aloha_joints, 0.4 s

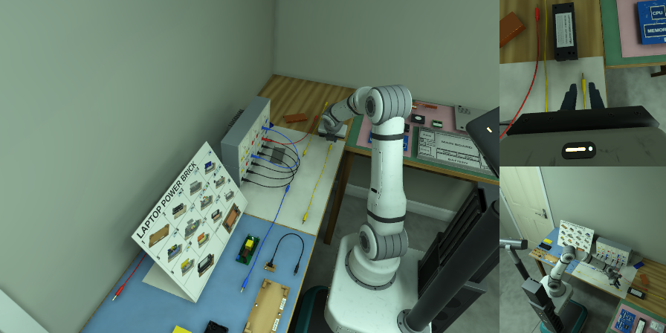R joints 59 21 113 -38 25 64, 299 -518 66, -1 -50 -87, -100 2 0, 23. Torso joints 411. Base. Camera 225 673 965, 27 -68 -68, -94 -35 -1
[1.035, 0.368, 1.966, -0.669, 0.439, 1.109, 0.21, 0.411, 0.000, 0.000, 0.000]

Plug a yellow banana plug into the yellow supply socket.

[1.036, 0.405, 1.983, -0.760, 0.405, 1.220, 0.21, 0.411, 0.000, 0.000, 0.000]
